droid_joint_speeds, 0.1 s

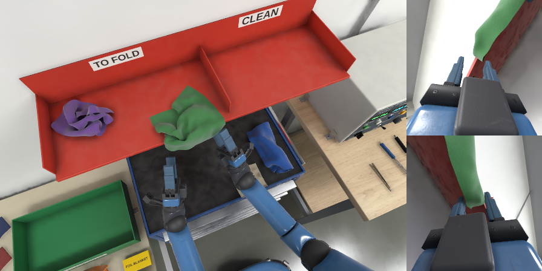R joints -18 26 68 0 44 -90, 711 -10 289, 64 21 74, -71 -23 67, 46. L joints 1 15 84 -21 43 -58, 667 174 280, 63 -23 74, 70 -25 -67, 46. Torso joints 740. Base. Camera 390 156 991, 42 -14 -90, -37 -93 -2

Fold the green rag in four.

[0.01, 0.00, 0.03, 0.00, -0.03, 0.01, 0.52, 0.01, -0.03, 0.04, -0.01, 0.00, 0.01, 0.51, 0.000, 0.000, 0.000, 0.00]
